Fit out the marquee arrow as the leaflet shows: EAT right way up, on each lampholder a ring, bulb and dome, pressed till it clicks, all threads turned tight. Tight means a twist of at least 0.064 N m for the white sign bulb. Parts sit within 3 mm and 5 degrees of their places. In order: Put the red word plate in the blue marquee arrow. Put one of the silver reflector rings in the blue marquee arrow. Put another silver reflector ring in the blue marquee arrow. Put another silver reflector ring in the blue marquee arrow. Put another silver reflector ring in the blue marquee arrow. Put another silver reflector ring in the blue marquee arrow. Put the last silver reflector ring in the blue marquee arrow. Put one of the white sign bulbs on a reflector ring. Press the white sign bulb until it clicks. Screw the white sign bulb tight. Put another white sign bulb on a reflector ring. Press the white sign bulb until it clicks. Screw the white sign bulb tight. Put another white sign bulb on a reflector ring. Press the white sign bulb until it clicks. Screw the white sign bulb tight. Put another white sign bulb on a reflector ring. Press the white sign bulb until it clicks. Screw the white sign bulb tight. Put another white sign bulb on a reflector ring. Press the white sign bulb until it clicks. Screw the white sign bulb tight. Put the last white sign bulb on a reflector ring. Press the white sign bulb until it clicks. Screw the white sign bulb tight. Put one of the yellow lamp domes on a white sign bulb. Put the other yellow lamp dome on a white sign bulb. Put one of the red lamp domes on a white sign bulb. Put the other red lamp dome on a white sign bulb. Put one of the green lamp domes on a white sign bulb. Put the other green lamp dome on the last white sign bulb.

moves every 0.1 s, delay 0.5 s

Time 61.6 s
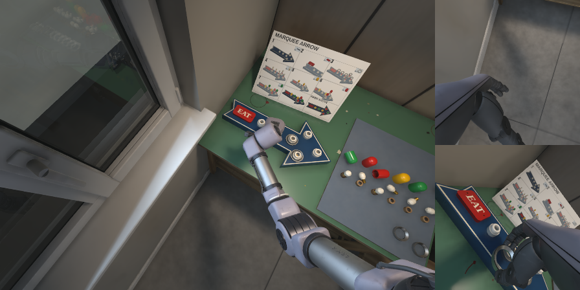C569 R555709350517598495532500595048t515514624i523577626m505577626r488543556l472540550e552647247 L459767142531561427520421442096t515512623i526395624m505394625r484394622l460398603e465640153

R500502501
R500502500
hold
hold
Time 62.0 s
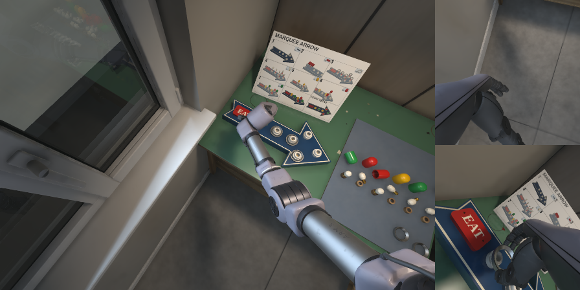C569 R550708366519598494530500595048t515514624i523577626m505577626r488543556l472540550e546638267 L459767142531561427520421442096t515512623i526395624m505394625r484394622l460398603e465640153

hold
R500502500t504528494
R499505500
R499508500
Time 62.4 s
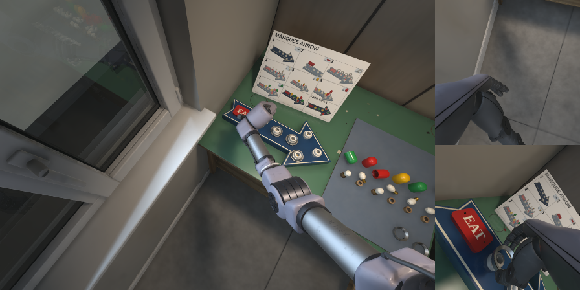C569 R549709367519598494529500596048t515514624i523577626m505577626r488543556l472540550e546637270 L459767142531561427520421443096t515512623i526395624m505394625r484394622l460398603e465640153

R499509500
R499509500501500499500
R500507500
R501504500
R504502500500500502500
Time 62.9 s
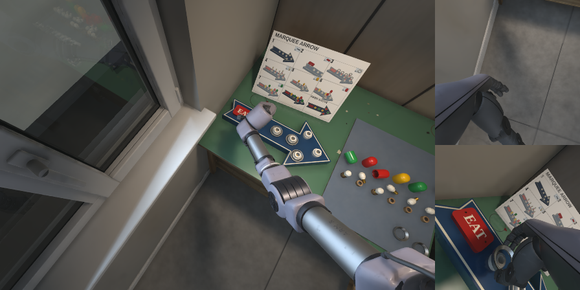C569 R549711367519598495529500596048t516514624i523577626m505577626r488543556l472540550e546636270 L459767142531561427520421443096t515512623i526395624m505394625r484394622l460398603e465640153

R505502499502500508500
R505502498504500514500
R503503498504500512500
R501505500503500508500t501521496i499490498m500489497
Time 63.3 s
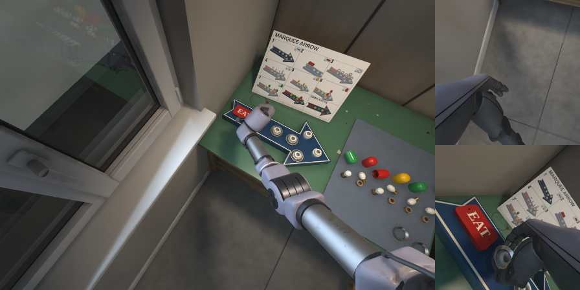C569 R549714367520598495529499596048t516514624i523577626m505577626r488543556l472540550e545635272 L459767142531561427520421443096t515512623i526395624m505394625r484394622l460398603e465640153

R500506500t500507499i500496499m500496499
R500506500t500499500i500501500m500501500
R499504500
R499502500i500501500m500501500
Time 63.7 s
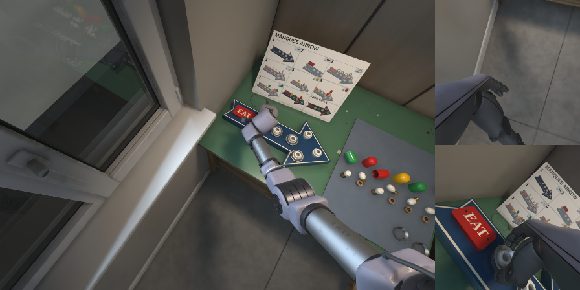C569 R550715367506600499529499596048t516514624i523577626m505577626r488543556l472540550e549638269 L460767142531561427520421443096t515512623i526395624m505394625r484394622l460398603e465640153

Rt500499500i500501500m500501500
Rt500498500i500503500m500503500
Rt500494500i501506500m500507500r500499503l500499503
Rt499494500i501508500m500508500r500498506l500499504
